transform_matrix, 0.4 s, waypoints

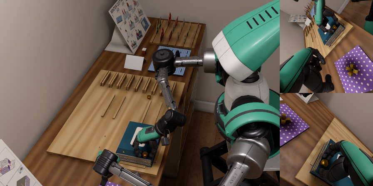R 391 47 878, 0 -2 -100, 99 -15 0, 29, tips 15 25 124, 24 69 125, 7 69 126, -10 40 64, -21 40 57. L 517 226 940, 29 -6 -95, 20 98 1, 18, tips 17 -23 107, 17 -70 108, 6 -44 74, -10 -40 66, -21 -39 59. Base. Camera 349 1049 1923, 5 -80 -60, -100 -7 0
right matrix: 0.149 0.989 -0.001 0.391 0.989 -0.149 -0.018 0.047 -0.018 0.002 -1.000 0.878; gripper: 0.029; thumb: 0.015 0.025 0.124; index: 0.024 0.069 0.125; middle: 0.007 0.069 0.126; ring: -0.010 0.040 0.064; little: -0.021 0.040 0.057
left matrix: -0.934 0.203 0.294 0.517 0.196 0.979 -0.055 0.226 -0.299 0.006 -0.954 0.940; gripper: 0.018; thumb: 0.017 -0.023 0.107; index: 0.017 -0.070 0.108; middle: 0.006 -0.044 0.074; ring: -0.010 -0.040 0.066; little: -0.021 -0.039 0.059
base: 0.000 0.000 0.000

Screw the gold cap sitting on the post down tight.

right matrix: -0.588 0.809 -0.007 0.390 0.809 0.588 -0.013 0.045 -0.006 -0.013 -1.000 0.877; thumb: 0.015 0.026 0.124; index: 0.024 0.068 0.125; ring: -0.010 0.041 0.066; little: -0.021 0.039 0.060
left matrix: -0.934 0.203 0.294 0.517 0.196 0.979 -0.054 0.225 -0.299 0.007 -0.954 0.940; thumb: 0.017 -0.024 0.107; middle: 0.006 -0.043 0.074; ring: -0.010 -0.041 0.065; little: -0.022 -0.039 0.059
